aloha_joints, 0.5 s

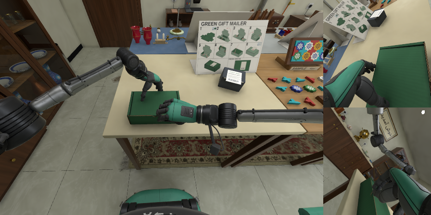R joints 98 64 -123 127 47 12 1, 396 -20 900, 39 54 -74, -3 81 58, 0, tips 15 40 123, 21 52 126, 4 51 125, -13 51 121, -28 53 109. L joints 73 27 -69 85 66 -67 2, 559 18 872, -7 11 -99, -63 77 13, 96, tips 16 10 123, 21 -107 124, 4 -102 125, -13 -103 122, -27 -101 104. Torso joints 237. Base. Head -3 43. Camera 138 -5 1283, 63 -4 -77, -5 -100 1
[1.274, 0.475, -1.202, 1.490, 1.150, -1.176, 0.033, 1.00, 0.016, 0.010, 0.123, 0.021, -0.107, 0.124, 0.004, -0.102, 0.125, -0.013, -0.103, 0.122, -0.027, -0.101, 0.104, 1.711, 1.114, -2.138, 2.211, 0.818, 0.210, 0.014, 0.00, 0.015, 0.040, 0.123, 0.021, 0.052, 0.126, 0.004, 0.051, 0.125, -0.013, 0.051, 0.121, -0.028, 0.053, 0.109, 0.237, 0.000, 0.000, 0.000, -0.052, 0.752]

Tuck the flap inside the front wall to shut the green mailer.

[1.313, 0.408, -1.224, 1.398, 1.157, -1.254, 0.046, 0.96, 0.016, 0.004, 0.124, 0.022, -0.108, 0.123, 0.004, -0.102, 0.125, -0.013, -0.103, 0.122, -0.028, -0.101, 0.104, 1.737, 1.189, -2.151, 2.241, 0.809, 0.212, 0.033, 0.05, 0.015, 0.037, 0.125, 0.021, 0.057, 0.126, 0.004, 0.057, 0.125, -0.013, 0.057, 0.122, -0.029, 0.059, 0.109, 0.236, 0.000, 0.000, 0.000, -0.049, 0.753]
